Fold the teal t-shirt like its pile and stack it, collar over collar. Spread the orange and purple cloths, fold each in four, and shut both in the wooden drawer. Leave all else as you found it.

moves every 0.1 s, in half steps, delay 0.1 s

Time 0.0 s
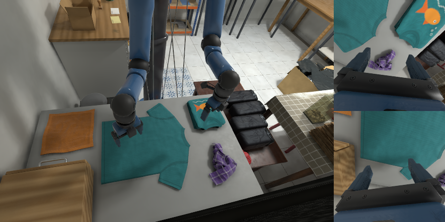C554 R473673331500600500580500560094e477638407 L568671367500600500580500560094e566624446

hold
B500499497
B500498488
B499495475
B499493462
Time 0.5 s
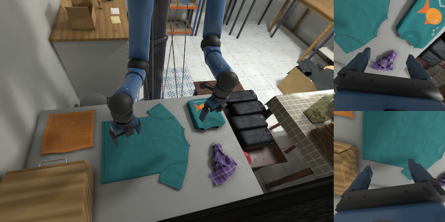C554 R469673332500600500581500558094e476638407 L565671366500600500581500558094e566624445

B499491452
B499489444
B498487436
B498487430
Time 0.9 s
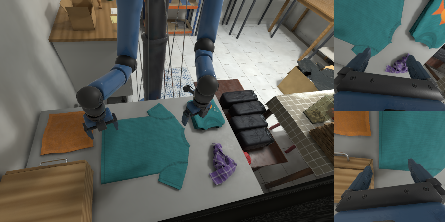C554 R441673337500600500589500545094e462638411 L541671356500600500589500545094e556624436

B497487426
B497486425
B498486426
B498487429
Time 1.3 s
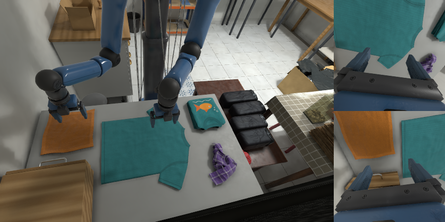C554 R404673354500600500597500524094e440638421 L505671350500600500597500524094e538624425

B498488433
B498489439
R503498501 B499490448
B499492458
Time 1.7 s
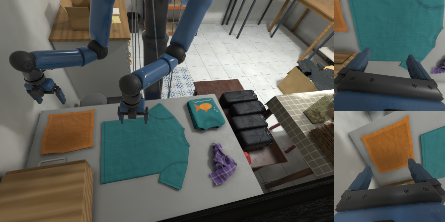C554 R374673376500600500600500504094e423638434 L473671351500600500600500504094e519624418

B499494469
B500497481
hold
hold
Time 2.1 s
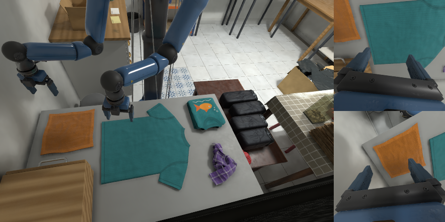C554 R364673387500600500600500496094e416638442 L460671354500600500600500496094e510624416

hold
hold
hold
hold
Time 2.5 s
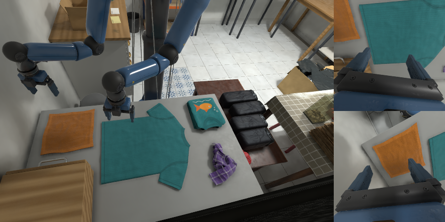C554 R365673386500600500600500496094e416638442 L461671353500600500600500496094e510624416

L498500501
R500508500e500508500 L500508500e500508500
R502520499e500522500 L502522499e500522500
R502534499e500536500 L502534499e500536500
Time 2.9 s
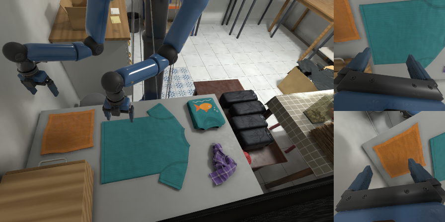C554 R364675386500600500600500496094e416639442 L461672354500600500600500496094e510624416

R500544500e501542502 L500544500e500542500
R500552500e501542502 L500550500e501542502
R500546500e501540502 L500546500e501540502
R501540502e500540500 L500540500e500540500
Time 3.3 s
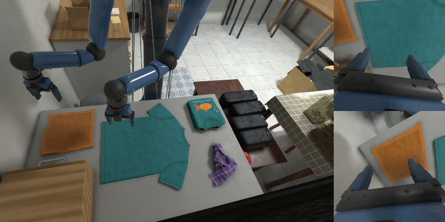C554 R364685386500600500600500496094e416647442 L461683354500600500600500496094e510633416

R501540502e500540500 L501540502e500542500
R500540500e500540500 L501540502e500542500
R500538500e500540500 L500538500e500540500
R500538500e500540500 L500538500e500540500
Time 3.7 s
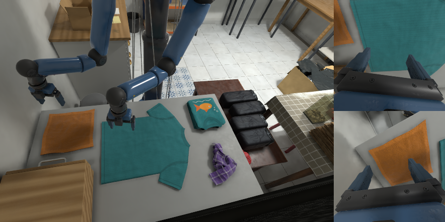C554 R364694386500600500600500496094e417656442 L461692354500600500600500496094e510642416

R500538500e500540500 L500538500e500540500
R500538500e500540500 L500538500e500540500
R500536500e500540500 L500536500e500540500
R501528502e499540498 L501528502e499540498
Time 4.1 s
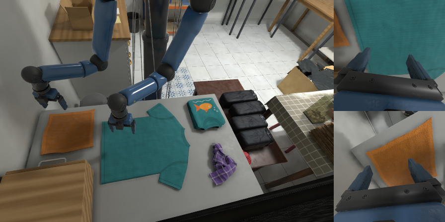C554 R364703386500600500600500496094e416665442 L461700354500600500600500496094e510651416

R500514500e497526499 L500514500e499526498
R500502500 L500504500
hold
hold
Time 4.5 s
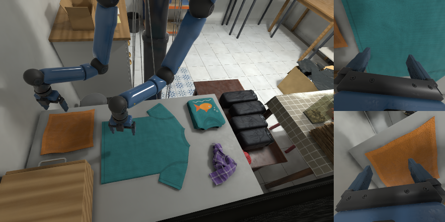C554 R364705386500600500600500496094e416671442 L461703354500600500600500496094e510656416

hold
R504502500500500500495 L503500505500498500495
R528502498498498501500 L520500528496492500500
R555502499497494499490 L539502550493486499490
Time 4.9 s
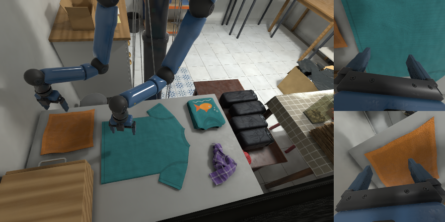C554 R365706386500600500600500496094e416671442 L462703355500600500600500497094e510657416

R566500500496492500500 L548502561490482498500
R566502500496492500496 L547500564490480498494
R564506499497494499500 L545502563491480500500
R561506498497494499495 L543504559493482499495
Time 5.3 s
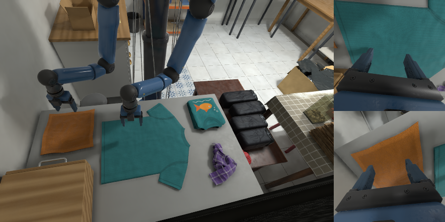C554 R380706386500600497600500501080e424673447 L472703368501600492599499511080e519667429

R560508496496492500500 L542506558492482497500
R559508494496492500495 L540506558492482497495
R560508496496494500500 L539504559490482498500
R561508498497494499496 L538504557493482499496
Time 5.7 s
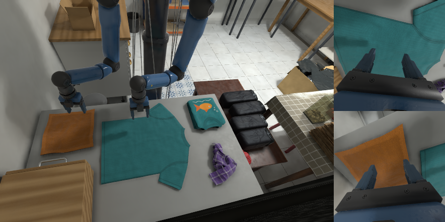C554 R393708385500600494600500507070e430675453 L481704381504599486597500525070e529673443

R558508497499492498500 L536508558500480500500
R556510496502492499495 L534512559506478504495
R556512496504494500500 L533516557509478505500
R556514496504494500496 L533518557509478505496
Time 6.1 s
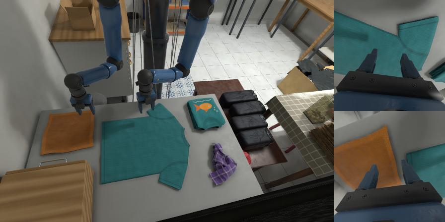C554 R406710384500600495599500512061e434676457 L489706394505599487592501540061e538676453

R554514497503492501500 L532520558509476505500
R555516499502492499495 L530522559509478505496
R555516499504492498500 L529526557508478503500
R554518497504492500496 L528530555508478503495
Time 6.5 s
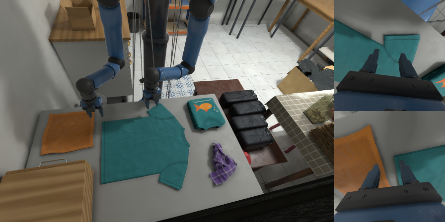C554 R418714384500600497598500518052e436676460 L495711407503600494583501555053e547676463

R551520496503494501500 L525530554509478505500
R547518496502494499500 L523528549507478506500
R528510498502496499500 L514518531
L505506511503496501500
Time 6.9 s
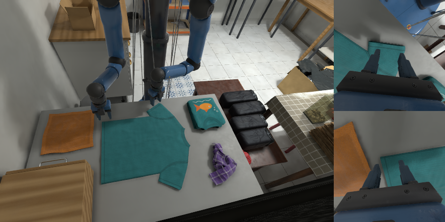C554 R429717383500600500597500523048e437676461 L501717418500600500573500568048e557675471

R499500498
R499500498
hold
hold
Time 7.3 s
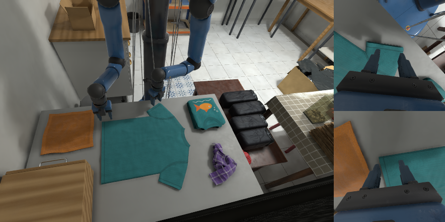C554 R429718383500600500597500523048e437676461 L501718419500600500573500569048e558675472

hold
R502498499
hold
hold
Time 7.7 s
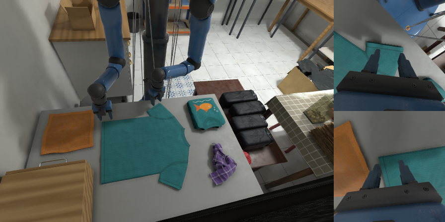C554 R429717383500600500597500523048e437676460 L501717419500600500573500569048e558675472

hold
R499516503 L500516500
R500532504 L503532501
R499536503 L503536501
R499532503 L503532501
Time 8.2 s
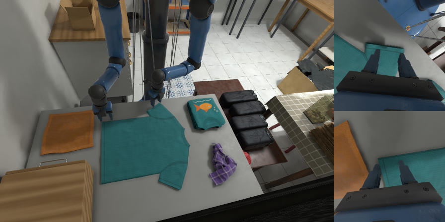C554 R429721383500600500597500523048e437676461 L501721419500600500573500569048e558675473

R499528503 L501528502
R501522502 L500522500
R500518500 L500518500
R500514500 L500514500
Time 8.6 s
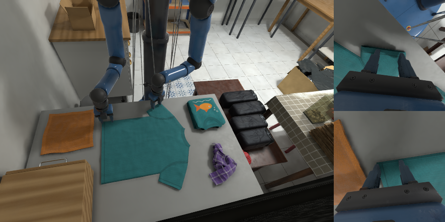C554 R429727384500600500597500523048e437676463 L501727419500600500573500569048e559674474

R500512500 L501512502
R500510500 L500510500
R500506500 L500508500
R500504500 L500504500
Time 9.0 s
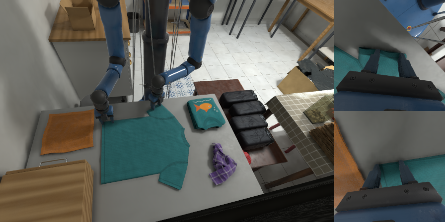C554 R429730383500600500597500523048e437676463 L501730419500600500573500569048e559674474

hold
hold
R500504500500500500493 L500502500500500500493
L500504500
hold
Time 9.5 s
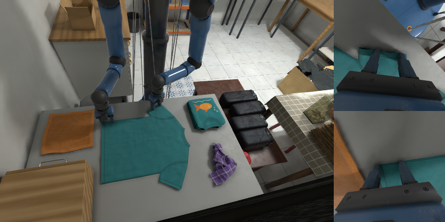C554 R429731384500600500597501523048e437676463 L501731419500600500573500569047e559674474

R500504500502500499504
hold
hold
R500504500500500500493 L500504500500500500493
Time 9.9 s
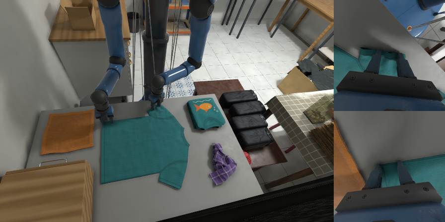C554 R429731383500600500597500523041e437676463 L501731419500600500573500569041e559674474

R503504501
R505504502502500499490 L503504501500500500494
R507504501
R507504501500500500490 L500504500499500498493
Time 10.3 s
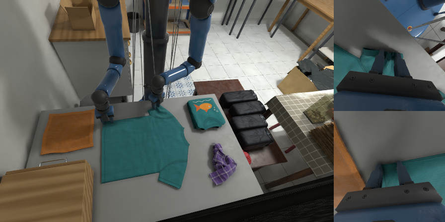C554 R430731384500600500597500523032e437676463 L501731419499600500573501569028e559674474

R508504503500500500490
R508504503502500499490 L502504499502500499493
R507504501502500499492
R507504501501500497491 L501504502500500500493
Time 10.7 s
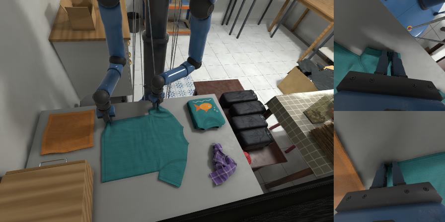C554 R431731384499600500597501522014e437676463 L501731419500600500573500569014e559674474

R508504503499500498493 L501504502500500500493
R508504503500500500495 L503504501500500500495
R508504503
R508504503
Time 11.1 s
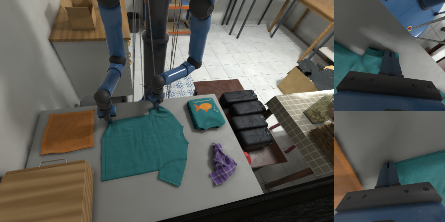C554 R433731384500600499597500522004e437676464 L501731419499600500573501568003e559674474

hold
hold
R503504501502498499490
hold
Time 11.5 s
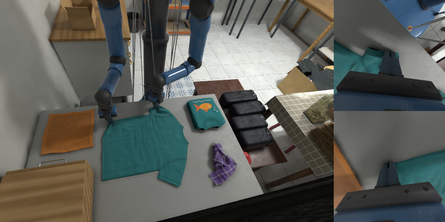C554 R433731384500600499597500523003e437676464 L501731419499600500573501568003e559674474

hold
R501504502
R501502502 L502500499
R500496500 L502486495498506496500
R501490497 L502468490496512495500
R500486496 L503458483494516496500
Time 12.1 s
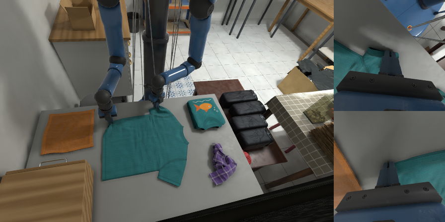C554 R434730384500600500597500523003e437676464 L501729418501600499574500567003e559674474

R499484494 L503458479493516494500
R500482491 L504460476495516494500
R501482488 L504460471496516495500
R502482486503500501500 L508458465494518496500
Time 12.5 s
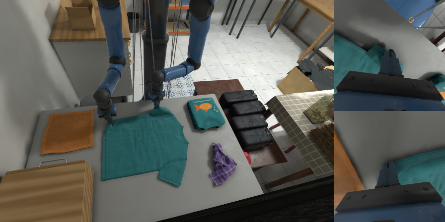C554 R434727383500600500597500523003e437676462 L502720414504600494582500558003e557675472

R501482484 L510456460494520496500
R501482479503500501500 L510454451494522496500
R502480477505500502500 L511454444495524498500
R503480474505500502500 L512456441495524498500
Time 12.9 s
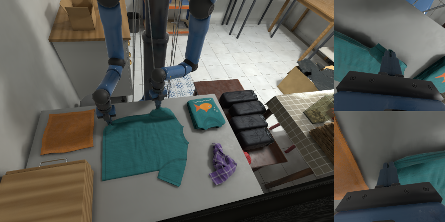C554 R434723379500600502597500523003e437676457 L504711405505599490589500545003e552676468

R505484473504500500500 L513462439494522496500
R505488473504500500500 L513472439494522496500
R504492476505500502500 L512482441495522498500
R504496476505500502500 L512496446502522499500
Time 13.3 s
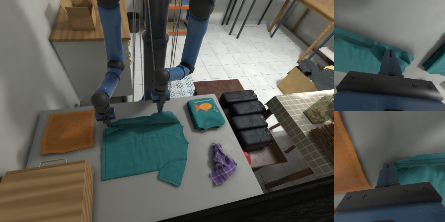C554 R435719373499600506597500523003e437675449 L507702392504599485596500529003e546676461

R504500476507500501500 L512508446509522500500
R504504476508500503500 L512518446509520500500
R504508476508500503500 L512526446509520500500
R505508478510500502500 L511530448512520501500
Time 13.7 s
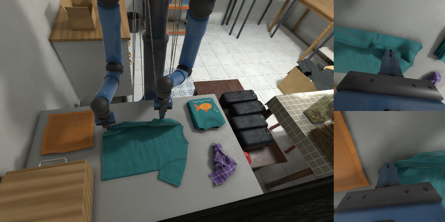C554 R436719368497599511597500523003e438673440 L510704379502599489599499513003e541676452

R505506478509500500500 L510532451512520501500
R506508480507500501500 L510532456509520500500
R505508482508500503500 L507532459509520500500
R503508483508500503500 L507530464513518500500
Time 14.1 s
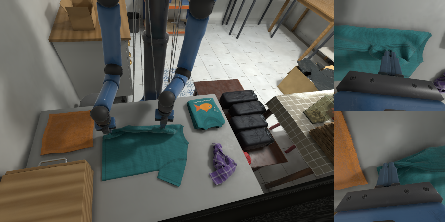C554 R437721363496598518597500523003e438670432 L512711368500600498600500497003e538674442

R503508483510500502500 L509528467517514499500
R502508486511500504500 L507528468518512496500
R503510488511500504500 L506528471518512496500
R503510488512500501500 L507528472516512497500
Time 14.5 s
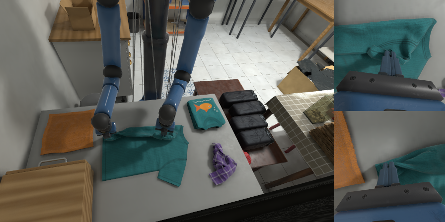C554 R438723360494596526597500523003e439667424 L514718361502600510599500486003e536671431

R503510488512500501500 L506528475516512497500
R502510490510500502500 L505528478516510497500
R501510493508500503500 L504526480516510497500
R500506496505500502500 L502514490
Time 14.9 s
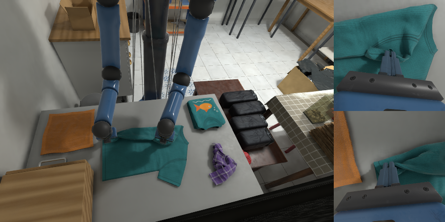C554 R438726357492594534597500523003e440662417 L516724355505597523597500477003e534665419

L501502497502502499500
R501498502 L501500502
hold
hold
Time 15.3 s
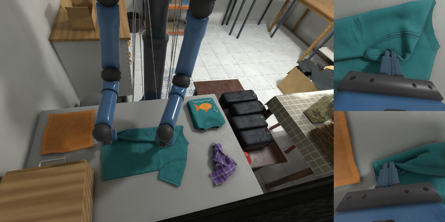C554 R439726356491593536597500523003e440661414 L516726354507596527597500475003e533663415

hold
hold
R499494507494510501500 L495482518492496502500
R496486515486522502500 L494464538483490501500
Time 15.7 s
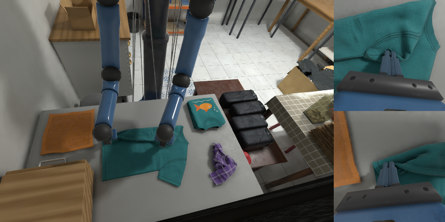C554 R439726357491593536597500523003e440661414 L516726354507596527597500475003e533663415

R495482522484524503500 L492456548479486503500
R496482524484524503500 L492458548479484503500
R496486520484524503500 L492464544481486502500
R495488518484524503500 L492470539481486502500
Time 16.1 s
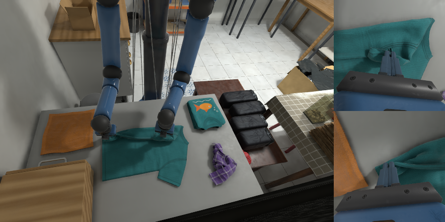C554 R438723360495596526600504506003e439667425 L514718362503599513599499485003e536671430

R496492515484524503500 L492476539481486502500
R496496515486526502500 L494480538481486502500
R497498517489530501500 L494482540486486502500
R498498519493532499500 L493486541491488500500
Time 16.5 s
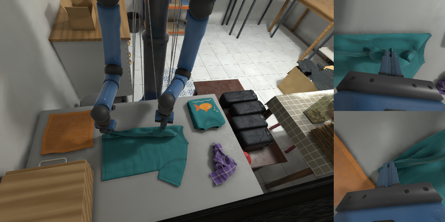C554 R437721364497599515599505486003e438671435 L512712371501600498600499495003e539675444

R495500518496534500500 L491490542494488501500
R495500518497536499500 L491490542494488501500
R495500518496536497500 L493492541496488500500
R495500518495534498500 L493492541496488500500
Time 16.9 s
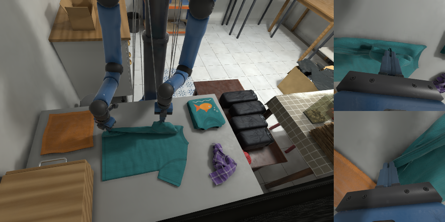C554 R436721368501599511592504461003e437673441 L511709380501600492600499505003e542676454

R497500517496534500500 L492492539494490501500
R499500516496536500500 L493494536494490501500
R498500514496536497500 L495494531496488500500
R496500511496534497500 L495494527495488498500
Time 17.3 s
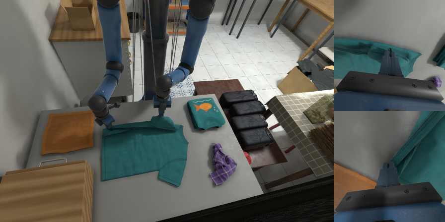C554 R435721372504600507578501438003e437674447 L509708389502599487599500513003e546676461

R497500508496534500500 L496496520493488499500
R498500505496536500500 L498496510494490501500
R499500503499536498500 L502494504
R499498498503534496500 L504494498500500500500
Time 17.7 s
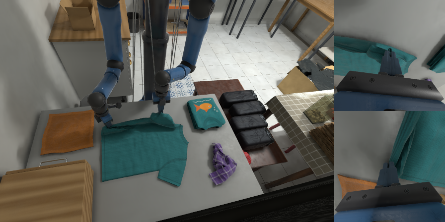C554 R435721374507600502559498419003e436675451 L508707393504599483598500522003e548676465

R500496496504534498500 L503494492502504499500
R502496495505536497500 L504494489502504499500
R502496495505536497500 L506496489502504499500
R499496494504536498500 L507496486502504499500
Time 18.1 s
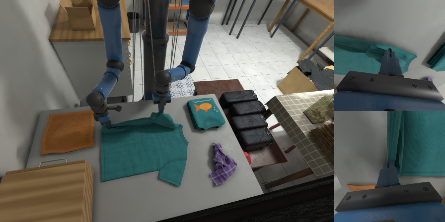C554 R435721373509600503536499407003e436675450 L509706392504599484598500520003e547676464

R499496494504534498500 L506496484502504499500
R501496493504534498500 L506496484499504498500
R500498491504536498500 L506498484499504498500
R500498491505536497500 L505498482502504499500
